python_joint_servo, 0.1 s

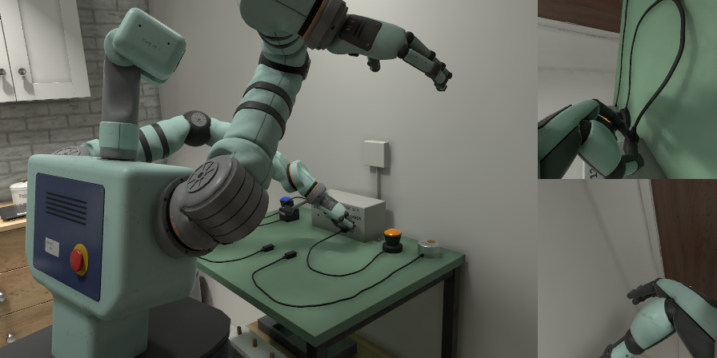R joints 139 18 44 134 -55 -130 39, 226 -445 434, 86 -6 -51, -19 -96 -21, 81, tips 13 -10 103, 18 89 104, 3 90 105. L joints 121 15 -127 64 20 18 48, 619 -141 40, 57 -17 -80, 28 96 0, 4, tips 15 -27 91, 15 -49 92, 6 -38 53. Torso joints 184. Base. Camera -306 -647 424, 75 62 -22, 63 -78 -6
right.servo_j([2.424, 0.311, 0.764, 2.338, -0.961, -2.265, 0.674])
right.gripper.move(0.081)
right.move_thumb(0.013, -0.010, 0.103)
right.move_index(0.018, 0.089, 0.104)
right.move_middle(0.003, 0.090, 0.105)
left.servo_j([2.116, 0.259, -2.218, 1.109, 0.353, 0.307, 0.836])
left.gripper.move(0.004)
left.move_thumb(0.015, -0.027, 0.091)
left.move_index(0.015, -0.049, 0.092)
left.move_middle(0.006, -0.038, 0.053)
torso.move(0.184)
base.move(0.000, 0.000, 0.000)

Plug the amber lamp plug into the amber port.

left.servo_j([2.117, 0.215, -2.263, 1.027, 0.345, 0.384, 0.867])
left.gripper.move(0.000)
left.move_thumb(0.018, -0.048, 0.077)
left.move_index(0.020, -0.028, 0.076)
left.move_middle(0.006, -0.037, 0.053)
